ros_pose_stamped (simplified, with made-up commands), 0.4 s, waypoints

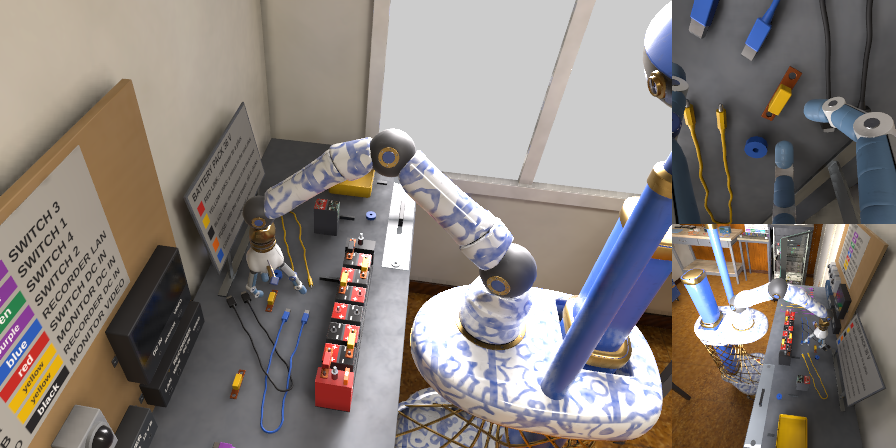R 600 -62 64, 0 -1 -100, 100 -1 0, 82, tips 0 -91 143, 25 14 147, -24 14 146. Base. Camera 304 771 1075, 11 -73 -67, -99 -16 2
pose: {position: {x: 0.6001, y: -0.0620, z: 0.0642}, orientation: {x: 0.709, y: 0.705, z: -0.006, w: 0.003}}
gripper: {position: 0.0824}
thumb: {thumb_x: 0.0000, thumb_y: -0.0909, thumb_z: 0.1430}
index: {index_x: 0.0246, index_y: 0.0141, index_z: 0.1467}
middle: {middle_x: -0.0244, middle_y: 0.0145, middle_z: 0.1463}
base: {forward: 0.0000, left: 0.0000, turn_left: 0.000}

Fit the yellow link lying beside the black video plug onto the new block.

pose: {position: {x: 0.6001, y: -0.0629, z: 0.0333}, orientation: {x: 0.706, y: 0.708, z: -0.006, w: 0.003}}
gripper: {position: 0.0606}
thumb: {thumb_x: 0.0000, thumb_y: -0.0626, thumb_z: 0.1467}
index: {index_x: 0.0216, index_y: 0.0121, index_z: 0.1467}
middle: {middle_x: -0.0214, middle_y: 0.0125, middle_z: 0.1473}
